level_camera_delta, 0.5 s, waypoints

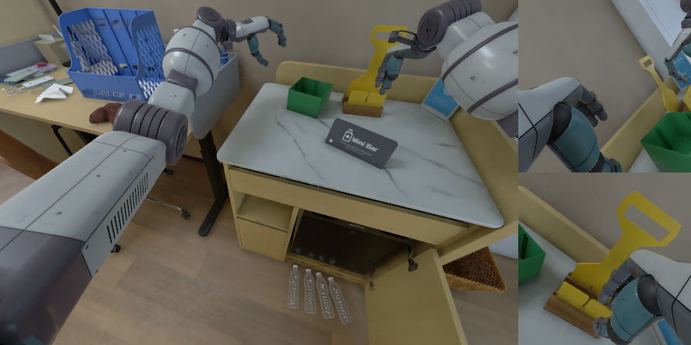R 445 322 701, 1 100 7, 21 -7 98, 24, tips 21 36 153, 30 80 155, 6 80 154. L 54 257 847, 58 76 29, -68 65 -35, 70, tips 21 -12 153, 30 -103 154, 6 -103 155. Base. Head 3 49. Camera 1345, 0 75 66, 100 0 0

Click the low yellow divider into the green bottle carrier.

R508524528501500500499t500500500i500499500m500500500 L500500500500500500501t500500500i500499500m500499500 B500500500 E501500
